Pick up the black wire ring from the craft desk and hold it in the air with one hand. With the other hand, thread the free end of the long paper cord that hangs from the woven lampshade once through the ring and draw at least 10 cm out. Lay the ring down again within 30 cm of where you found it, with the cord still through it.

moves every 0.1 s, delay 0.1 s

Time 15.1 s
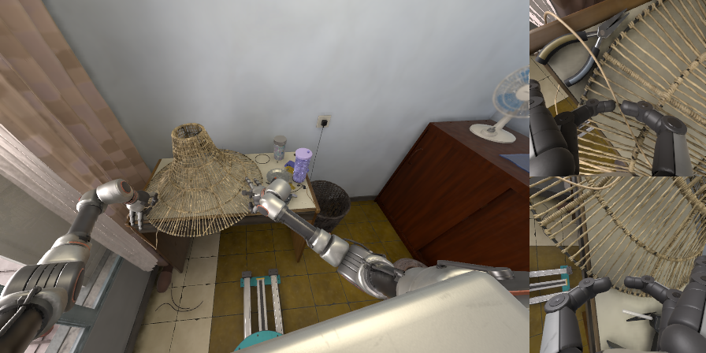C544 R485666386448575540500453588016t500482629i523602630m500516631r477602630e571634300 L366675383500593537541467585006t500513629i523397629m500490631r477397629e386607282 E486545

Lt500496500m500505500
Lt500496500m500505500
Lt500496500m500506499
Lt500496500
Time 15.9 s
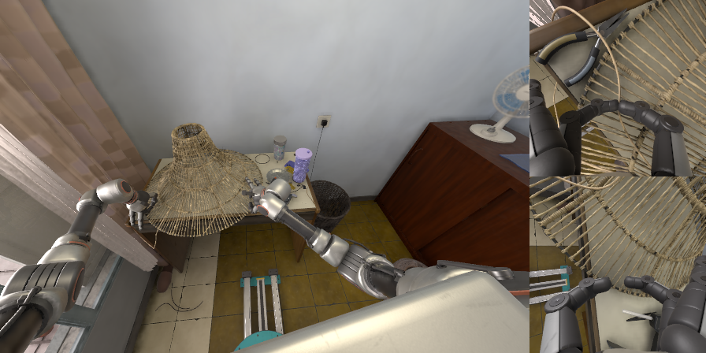C544 R485666386448575540500453588016t500482629i523602630m500516631r477602630e571634300 L366675383500593536541467585000t500510629i523399630m500495632r477399630e386607282 E486545

Li500505504r500505504
Lt500497499i500506504r500506504
Li500505504r500505504
Li500504503r500504503
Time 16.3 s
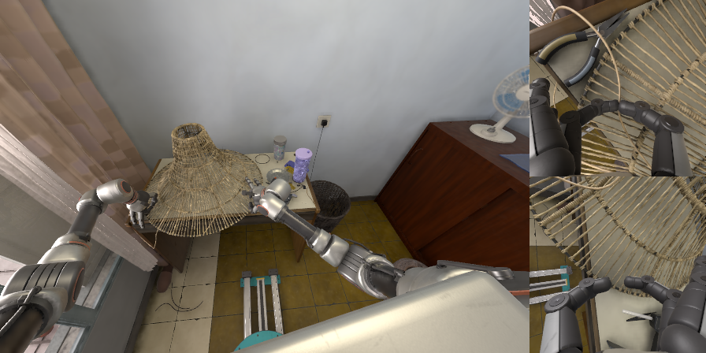C544 R485666386448575540500453588016t500482629i523602630m500516631r477602630e571634300 L366675383500593536541467585000t500510629i523406636m500495632r477406636e386607282 E486545

hold
hold
L499490497
L498478491499500499500
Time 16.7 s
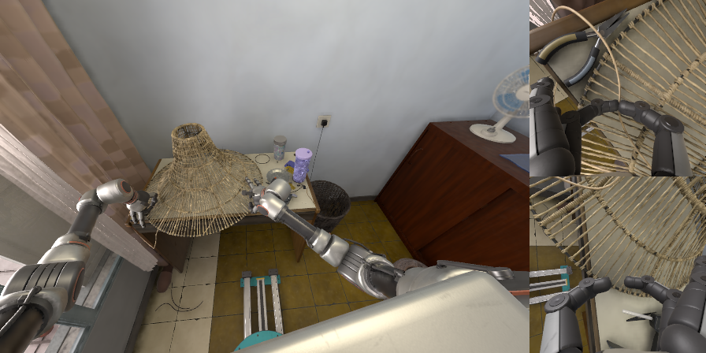C544 R485666386448575540500453588016t500482629i523602630m500516631r477602630e571634300 L367674383500593536541467585000t500510629i523408638m500495632r477408638e386607282 E486545

L496472482
L497473475500499500500
L502478468500498500500
L508485465500496499500e487513463
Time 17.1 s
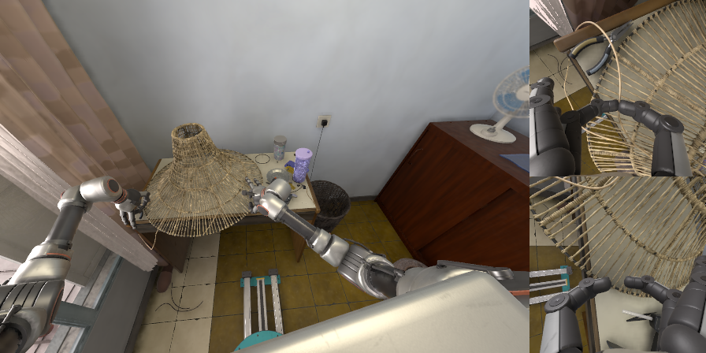C544 R485666386448575540500453588016t500482629i523602630m500516631r477602630e571634300 L366663374499593536540467586000t500510629i523409638m500495632r477409638e380609273 E486545

R500500500500500499500 L515494465500492499500
L521501467499489499500
L523504470499489499500
L522505473500490500500
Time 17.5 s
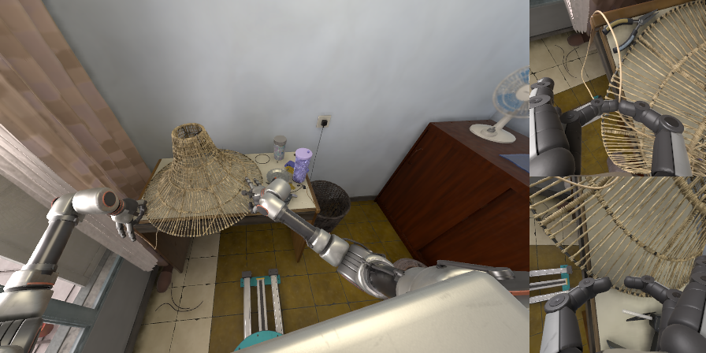C544 R485666386448575540499453588016t500482629i523602630m500516631r477602630e571634300 L372661360495593536528467590000t500510629i523409638m500495632r477409638e375615257 E486545

L518505478500491500500
L514503483499493499500e504509487
L507502491
L502501498
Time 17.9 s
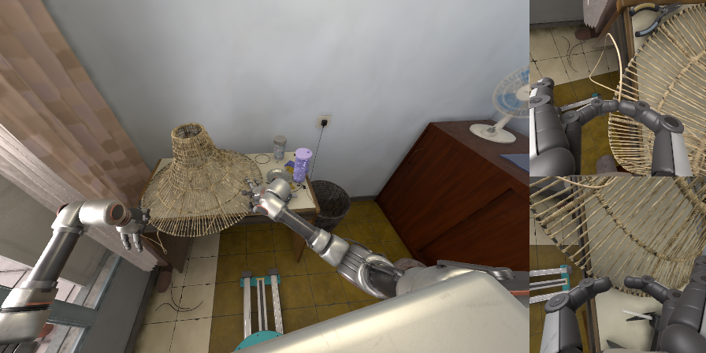C544 R485666386448576540499453588016t500482629i523602630m500516631r477602630e571634300 L380662351491593535517467593000t500510629i523409638m500495632r477409638e376619248 E486545

L500501500500500500500
hold
hold
hold
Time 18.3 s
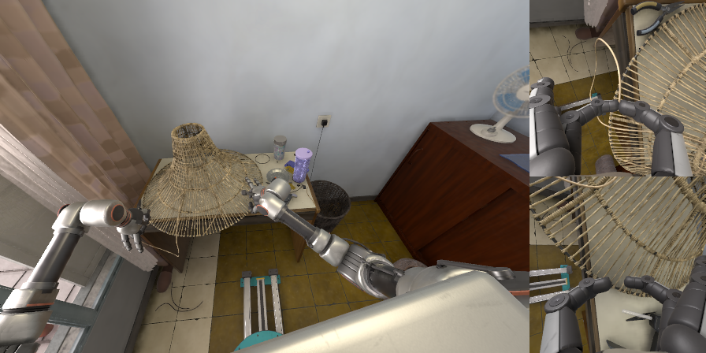C544 R485666386448576540499453588016t500482629i523602630m500516631r477602630e571634300 L380662351491593535517467593000t500510629i523409638m500495632r477409638e376619248 E486545

hold
hold
hold
Lt500501499i500498499m500500498r500498499
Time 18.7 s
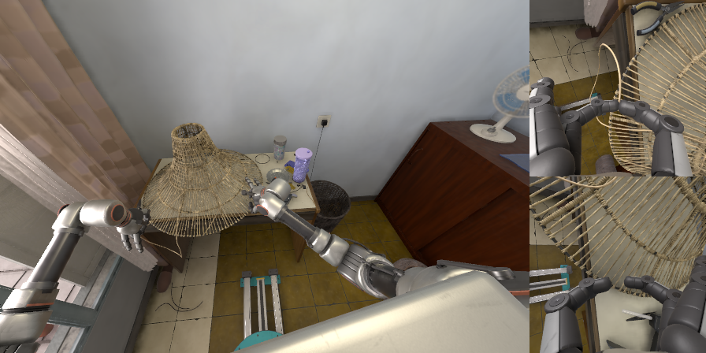C544 R485666386448576540499453588016t500482629i523602630m500516631r477602630e571634300 L380662351491593535517467593000t500510629i523409638m500495632r477409638e376619248 E486545

Lt500510500i500493495m500489499r500493495
Lt500516500i500490492m500481499r500490492
Lt500516501i500491493m500481500r500491493
Lt500511501m500488500
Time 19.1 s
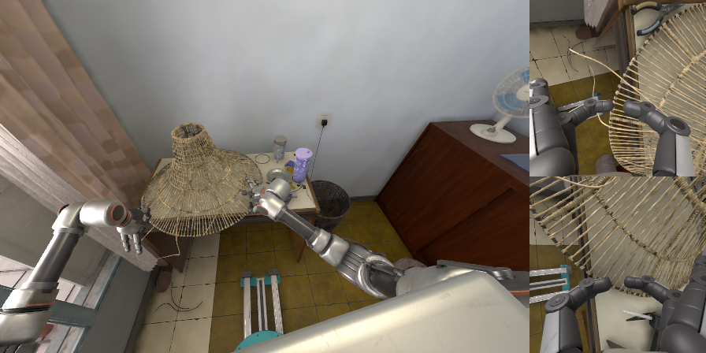C544 R485666386448576540499453588016t500482629i523602630m500516631r477602630e571634300 L380662351491593535517467593018t500519629i523401633m500483631r477401633e376619248 E486545

hold
Lt500502500
hold
Lt500500499
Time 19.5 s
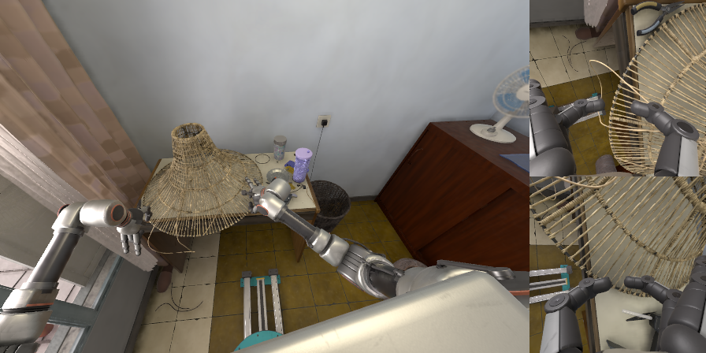C544 R485666386448576540499453588016t500482629i523602630m500516631r477602630e571634300 L380662351491593535517467593034t500527630i523397629m500475631r477397629e376619248 E486545

hold
hold
hold
hold
